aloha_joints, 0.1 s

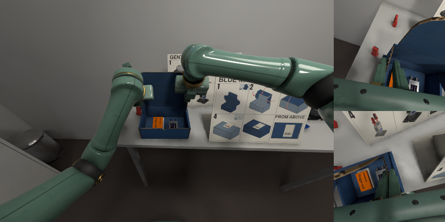R joints 99 25 -88 99 105 -106 113, 542 -87 187, 38 -3 -93, -11 -99 -2, 2. L joints 44 2 -29 114 52 -140 87, 552 107 185, 69 3 -73, 8 -100 3, 14. Torso joints 352. Base. Head 0 45. Camera 142 0 511, 71 0 -70, 0 -100 0
[0.776, 0.037, -0.512, 1.983, 0.901, -2.446, 1.516, 0.13, 1.725, 0.442, -1.538, 1.720, 1.830, -1.853, 1.975, 0.02, 0.352, 0.000, 0.000, 0.000, 0.001, 0.782]

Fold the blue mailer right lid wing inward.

[0.735, 0.120, -0.636, 2.050, 0.714, -2.284, 1.562, 0.13, 1.722, 0.456, -1.553, 1.782, 1.775, -1.842, 2.048, 0.03, 0.352, 0.000, 0.000, 0.000, 0.001, 0.782]
